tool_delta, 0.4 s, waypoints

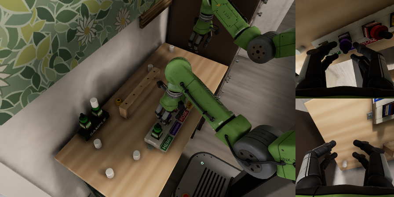R 271 624 846, 0 100 0, -75 0 -67, 43, tips 18 -29 146, 18 30 146, -18 29 146, -18 -29 147. L 102 676 449, 0 100 0, 83 0 56, 39, tips 18 28 147, 18 -27 147, -18 -25 146, -18 25 146. Base. Camera 763, 1 78 62, 100 -2 0

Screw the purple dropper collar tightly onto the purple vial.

R500500500500500500499t500499500i500500500m500499500r500500500 L507515500500499394501t500500500i500500500m500498500r500502500
